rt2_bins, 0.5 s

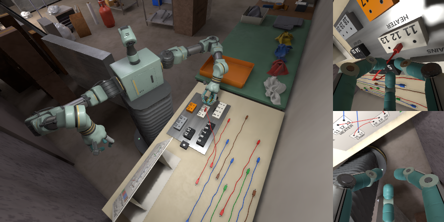R 365 -371 321, 0 0 -100, -65 -76 0, 23, tips 0 -20 147, 17 9 146, -17 9 146. L 383 294 122, 18 -53 -83, -29 78 -56, 16, tips 0 19 147, 14 -5 144, -14 -4 144. Base. Camera 803 -250 947, -53 28 -80, 58 81 -10

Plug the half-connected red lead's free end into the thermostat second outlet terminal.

0 128 128 128 128 128 128 214 128 128 128 128 128 128 128 128 128 131 120 149 128 128 128 215 128 128 128 129 126 129 127 126 129 128 128 128
